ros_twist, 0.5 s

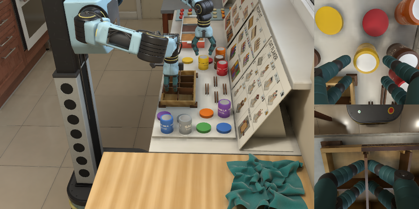R 351 -69 822, -3 0 -100, 2 100 0, 0, tips 19 -8 130, 19 6 130, -19 7 130, -19 -7 131. L 493 217 866, 1 0 -100, 100 0 1, 47, tips 19 31 131, 19 -31 131, -19 -32 131, -19 31 131. Base. Camera 480 -1524 1673, -11 84 -54, 99 10 -5

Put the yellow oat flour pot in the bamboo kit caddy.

right_twist: {linear: {x: -0.002, y: 0.001, z: -0.030}, angular: {x: 0.00, y: -0.06, z: 0.00}}
right_gripper: {position: 0.000}
right_thumb: {thumb_x: 0.000, thumb_y: 0.000, thumb_z: 0.000}
right_index: {index_x: 0.000, index_y: 0.000, index_z: 0.000}
right_middle: {middle_x: 0.000, middle_y: 0.000, middle_z: 0.000}
right_ring: {ring_x: 0.000, ring_y: 0.000, ring_z: 0.000}
left_twist: {linear: {x: -0.001, y: 0.002, z: -0.061}, angular: {x: 0.00, y: 0.00, z: 0.00}}
left_gripper: {position: 0.047}
left_thumb: {thumb_x: 0.000, thumb_y: 0.000, thumb_z: 0.000}
left_index: {index_x: 0.000, index_y: 0.000, index_z: 0.000}
left_middle: {middle_x: 0.000, middle_y: 0.000, middle_z: 0.000}
left_ring: {ring_x: 0.000, ring_y: 0.000, ring_z: 0.000}
cmd_vel: {linear: {x: 0.000, y: 0.000}, angular: {z: 0.000}}
